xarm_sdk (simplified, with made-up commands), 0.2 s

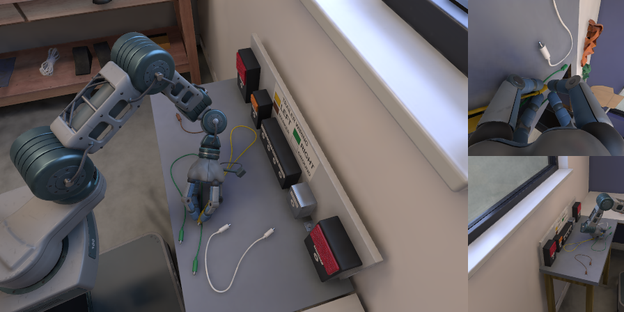R 440 -23 826, -46 -69 -56, -81 7 59, 18, tips 0 -20 157, 17 0 157, 0 17 157, -19 0 157. Base. Camera 410 -312 1556, 23 49 -84, 91 -41 0
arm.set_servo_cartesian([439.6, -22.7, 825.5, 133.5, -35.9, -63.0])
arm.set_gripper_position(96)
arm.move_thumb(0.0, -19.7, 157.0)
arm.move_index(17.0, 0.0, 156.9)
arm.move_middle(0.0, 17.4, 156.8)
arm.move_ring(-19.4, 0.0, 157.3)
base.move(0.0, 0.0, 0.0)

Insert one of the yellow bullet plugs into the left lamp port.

arm.set_servo_cartesian([439.4, -23.4, 824.1, 133.5, -35.9, -63.3])
arm.set_gripper_position(0)
arm.move_thumb(0.0, -8.7, 151.0)
arm.move_index(1.0, 0.0, 147.9)
arm.move_middle(0.0, 1.4, 147.8)
arm.move_ring(-1.4, 0.0, 147.3)
